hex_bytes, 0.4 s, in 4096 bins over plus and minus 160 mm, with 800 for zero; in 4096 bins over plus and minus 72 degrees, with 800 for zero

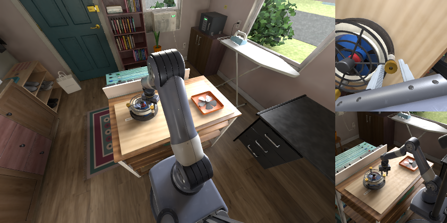R -115 633 536, 0 100 0, 94 0 -35, 39. Base. Head -22 52. Camera 796, 0 79 62, 100 0 0

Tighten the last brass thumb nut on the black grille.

8017F58088038002BCA4C800800800800800
